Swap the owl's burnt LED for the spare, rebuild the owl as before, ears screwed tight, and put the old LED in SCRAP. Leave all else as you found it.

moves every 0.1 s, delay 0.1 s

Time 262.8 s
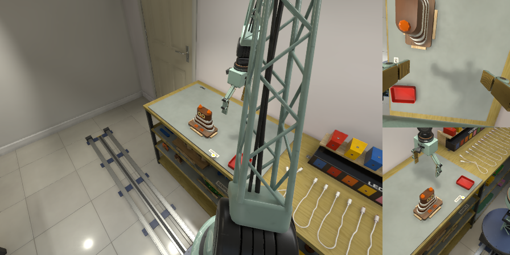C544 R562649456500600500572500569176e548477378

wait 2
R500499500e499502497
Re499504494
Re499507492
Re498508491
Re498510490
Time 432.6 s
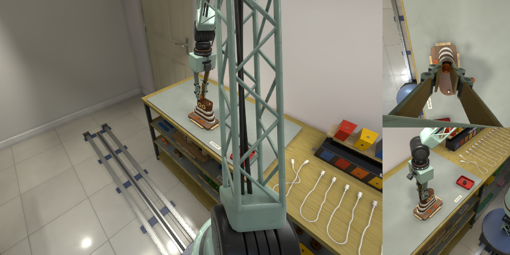C544 R512635466500600500590500544023e520474376

R500500501501539500500
R500500501500539500500
R500500501500539500500
R500500501500539500500
R500500501501539500500
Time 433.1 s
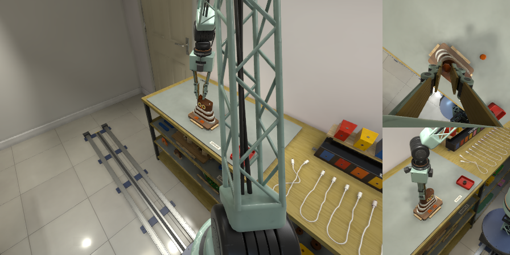C544 R512635466500600500596500471023e520474376

R500500501501539500500
R500500501500538500500
R500500501500539500500
R501500501500539500500
R501500500501539500500
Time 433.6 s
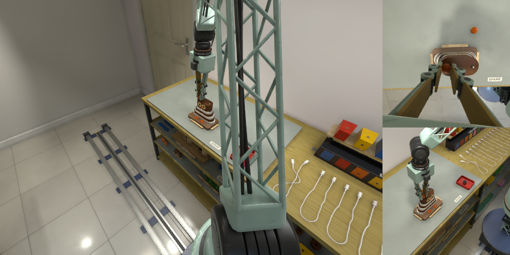C544 R512635466500600500543500410023e520474376

R500500500501539500500
R500500500500539500500
R500500500500539500500
R501500500500539500500
R501500500500538500500
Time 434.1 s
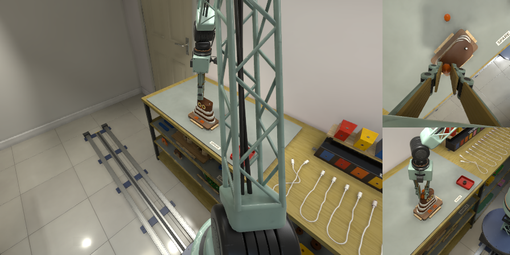C544 R512635466500600500469500405023e520474376

R501500500500538500500
R500500500500539500500
R500500500500539500500
R500500500500539500510
R501500500500528500508
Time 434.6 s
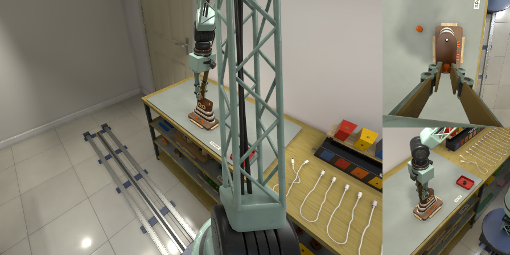C544 R512635466500600500412500452023e520474376

R500500500500512500500
R500500500
hold
R500500500500489500500
R500500500500473500500
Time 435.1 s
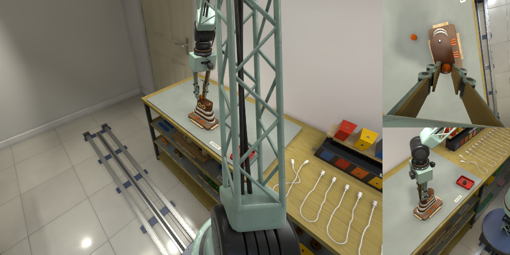C544 R512635466500600500410500456031e520474376

R500500500500463500500
R500500500500460500500
R500500500500461500500
R500500500500461500500
R500500500500460500500
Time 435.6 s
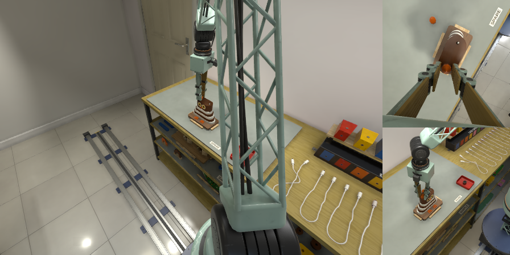C544 R512635466500600500456500410031e520474376

R500500500500461500500
R500500500500461500500
R500500500500461500500
R500500500500461500500
R500500500500461500500
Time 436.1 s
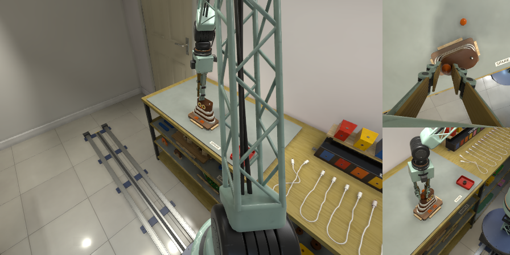C544 R512635466500600500531500405031e520474376

R500500500500461500500
R500500500500461500500
R500500500500460500500
R500500500500461500500
R500500500500461500500
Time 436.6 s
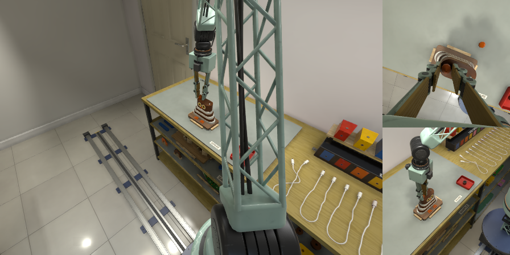C544 R512635466500600500588500453031e520474376

R500500500500461500500
R500500500500461500500
R500500500500461500500
R500500500500461500500
R500500500500461500500
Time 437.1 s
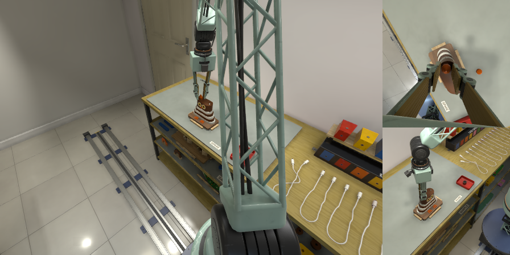C544 R512635466500600500596500526031e521474376

R500500500500461500500
R500500500500461500500
R500500500500461499500
R500500500500461499500
R500500500500461500500
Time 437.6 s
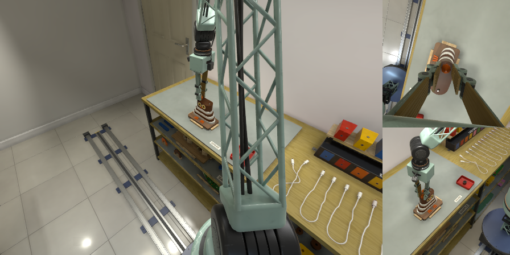C544 R512635466500600500551500586031e520474376

R500500500500461500500
R500500500500461500500
R500500500500461500500
R500500500500461500500
R500500500500461500500
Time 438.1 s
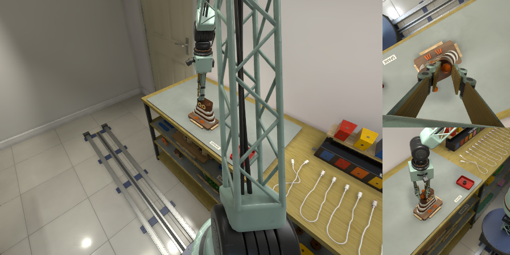C544 R512635466500600500478500598031e520474376

R500500500500461500500
R500500500500461500500
R500500500500461500500
R500500500500460500500
R500500500500465500500
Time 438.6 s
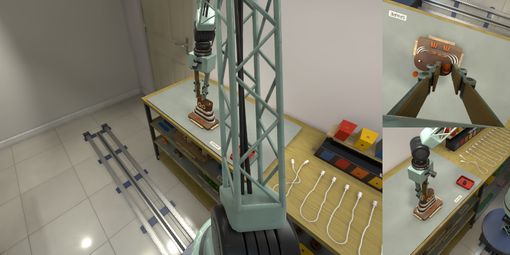C544 R512635466500600500417500556031e520474376

R500500500500481500500
hold
hold
R500500500500501500487
hold
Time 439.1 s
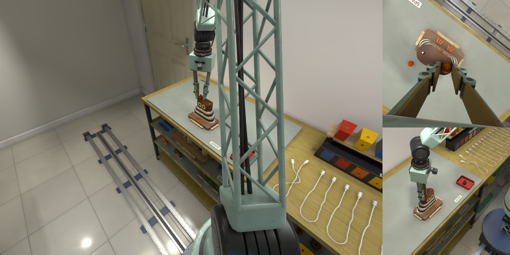C544 R512635466500600500406500534031e520474376

hold
hold
hold
hold
R500500500500500500493
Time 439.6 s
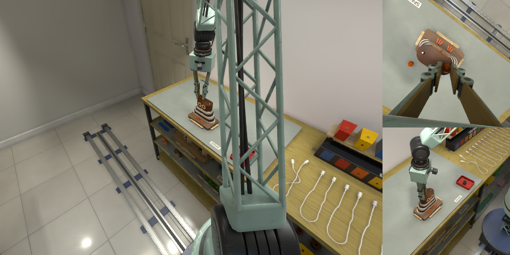C544 R512635466500600500406500534023e520474376

R500500500500500500504
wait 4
R500500500500516500500
R500500500500533500500
R500500500500539500500
R500500500500539500500
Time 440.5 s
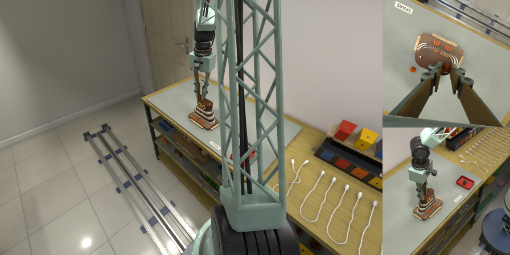C544 R512635466500600500417500556023e520474376

R500500500500539500500
R500500500500539500500
R500500500500539500500
R500500500500539500500
R500500500500539500500
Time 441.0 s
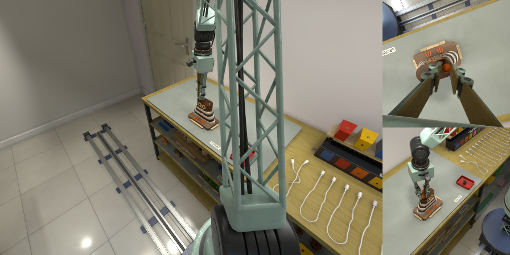C544 R512635466500600500486500599023e520474376

R500500500500539500500
R499500500501538500500
R499500500501539500500
R500500501500539500500
R500500501500539501500
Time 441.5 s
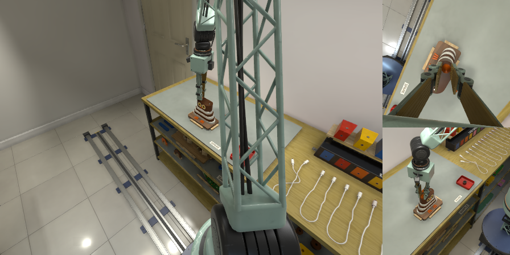C544 R512635466501600500552499586023e520474376

R500500501500539501500
R500500501500539500500
R500500501500539500500
R500500501501539500500
R500500501501539500500
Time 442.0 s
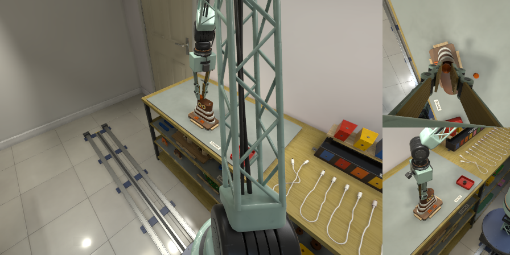C544 R512635466500600500598500520023e520474376

R500500501500539500500
R500500501500539500500
R500500501500539500500
R500500501501538500500
R500500501501539500500
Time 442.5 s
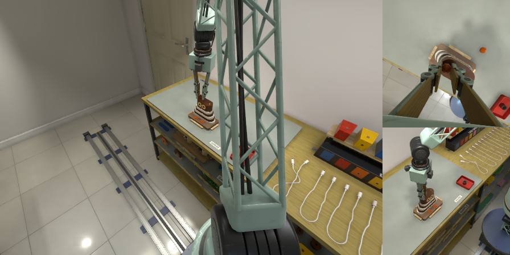C544 R512635466500600500589500454023e520474376

R500500501500539500500
R501500501500539500500
R501500501500539500500
R501500501501539500500
R501500500501538500500
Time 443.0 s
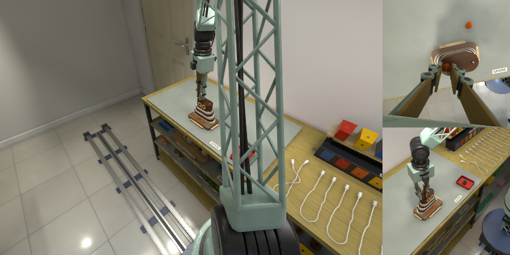C544 R512635466500600500525500403023e520474376

R501500500500538500500
R501500500500539500500
R501500500500539500500
R501500500500539500500
R501500500500539500500
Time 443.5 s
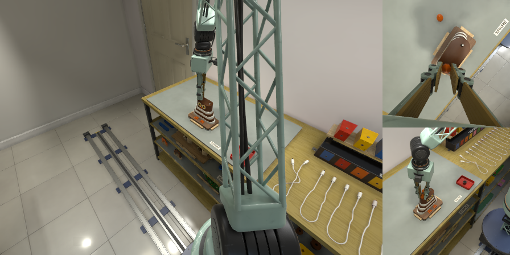C544 R512635466500600500452500412023e520474376

R501500500500539500500
R501500500500539500510
R500500500500528500508
R500500500500512500500
hold
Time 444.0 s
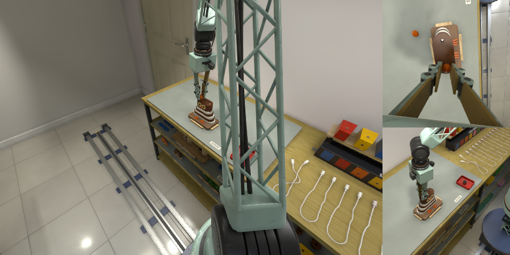C544 R512635466500600500410500457031e520474376

hold
R500500500500489500500
R500500500500473500500
R500500500500463500500
R500500500500460500500
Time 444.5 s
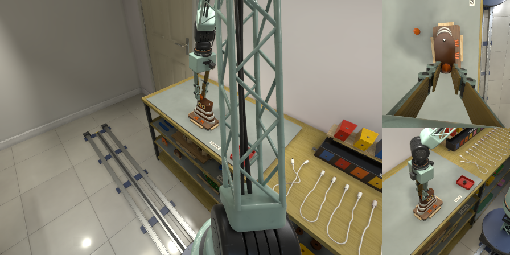C544 R512635466500600500419500441031e520474376

R500500500500460500500
R500500500500461500500
R500500500500461500500
R500500500500461500500
R500500500500461500500
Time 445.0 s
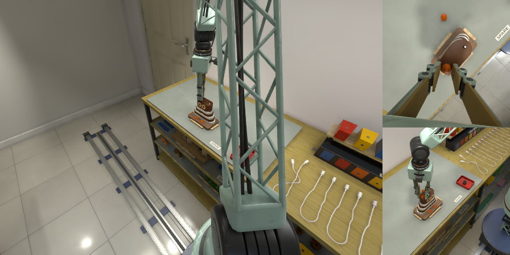C544 R512635466500600500490500400031e520474376

R500500500500461500500
R500500500500461500500
R500500500500461500500
R500500500500461500500
R500500500500461500500
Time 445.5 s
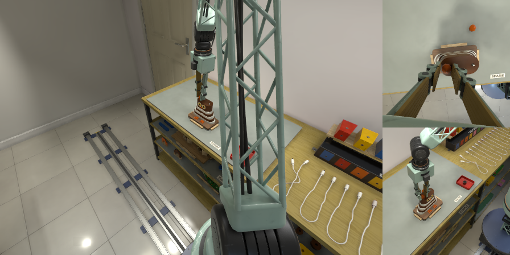C544 R512635466500600500561500421031e520474376

R500500500500460500500
R500500500500461500500
R500500500500461500500
R500500500500461500500
R500500500500461500500
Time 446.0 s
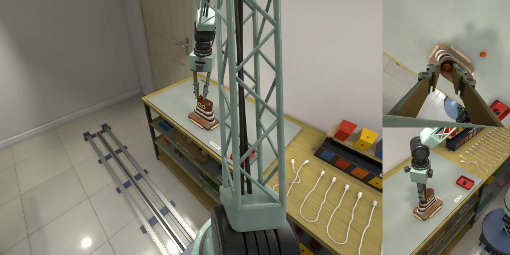C544 R512635466500600500598500478031e520474376

R500500500500461500500
R500500500500461500500
R500500500500461500500
R500500500500461500500
R500500500500461500500
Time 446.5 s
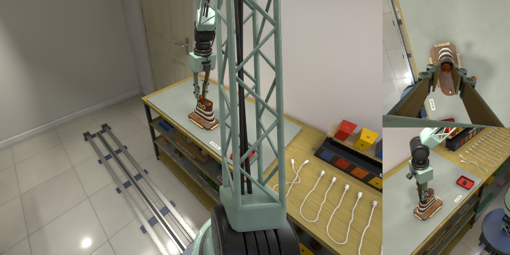C544 R512635466500600500586500551031e520474376

R500500500500461500500
R500500500500461500500
R500500500500461500500
R500500500500461500500
R500500500500460500500
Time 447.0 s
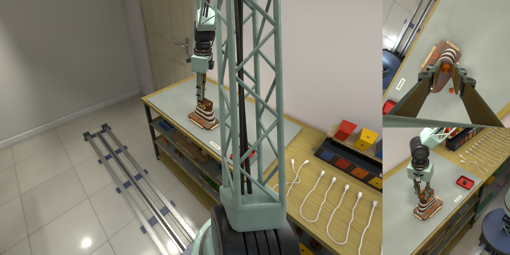C544 R512635466500600500527500596031e520474376

R500500500500460500500
R500500500501461500500
R500500500501462500500
R500500499500461500500
R500500500500461500500
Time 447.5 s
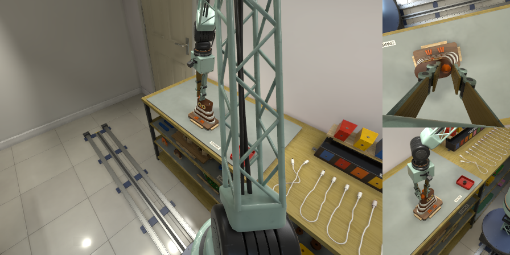C544 R512635466500600500453500588031e520474376

R500500500500461500500
R500500500500461500500
R500501500500466500500
R500500500500481500500
hold
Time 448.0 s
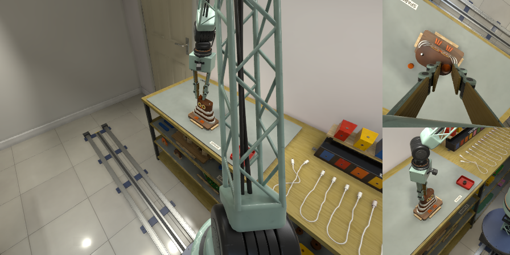C544 R512635466500600500406500534031e520474376

R500500500500500500500
R500500500500500500487
hold
hold
hold
hold
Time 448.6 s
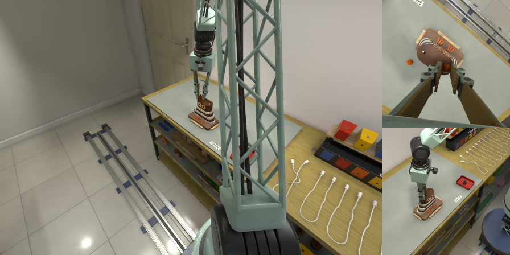C544 R512635466500600500404500529023e520474376

hold
R500500500500500500493
R500500500500500500504
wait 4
R500500500500517500500
R500500500500534500500
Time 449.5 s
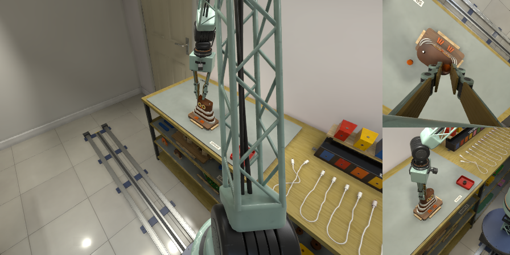C544 R512635466500600500404500529023e520474376

R500500500500539500500
R500500500500539500500
R500500500500539500500
R500500500500539500500
R500500500500538500500
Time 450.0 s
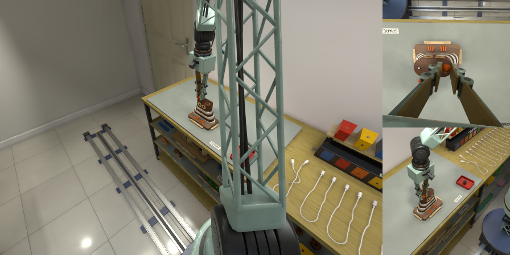C544 R512635466500600500447500585023e520474376

R500500500500539500500
R500500500500539500500
R500500500500539500500
R500500500500539500500
R500500500500539500500
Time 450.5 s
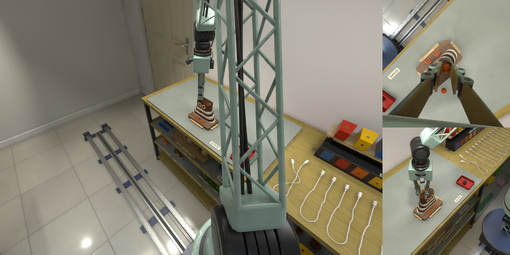C544 R512635466500600500527500596023e520474376

R500500500500539501500
R500500500500539500500
R500500500500539500500
R500500500500539500500
R500500500500539500500
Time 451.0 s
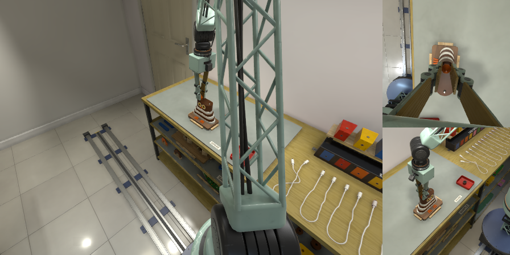C544 R512635466500600500581500558023e520474376

R500500500500539500500
R500500500500538500500
R500500500500539500500
R500500500500539500500
R500500500500539500500
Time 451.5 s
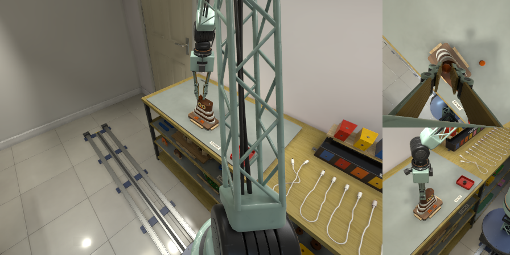C544 R512635466500600500598500479023e520474376

R500500500500539500500
R500500500500539500500
R500500500500538500500
R500500500501538500500
R500500500501539500500
